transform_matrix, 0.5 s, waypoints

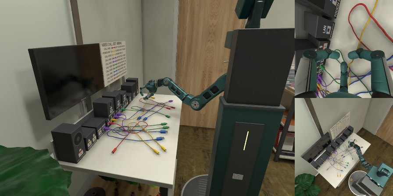R 314 604 73, 7 59 -81, -19 -79 -59, 25, tips 0 -21 137, 18 10 137, -18 10 137. Base. Camera -894 286 535, 91 22 -35, 23 -97 -1
matrix: 0.979 -0.192 0.074 0.314 -0.199 -0.786 0.585 0.604 -0.054 -0.587 -0.807 0.073; gripper: 0.025; thumb: 0.000 -0.021 0.137; index: 0.018 0.010 0.137; middle: -0.018 0.010 0.137
base: 0.000 0.000 0.000

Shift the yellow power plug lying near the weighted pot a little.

matrix: 0.922 -0.332 0.198 0.490 -0.387 -0.790 0.475 0.556 -0.001 -0.515 -0.857 0.033; index: 0.018 0.011 0.137; middle: -0.017 0.010 0.136
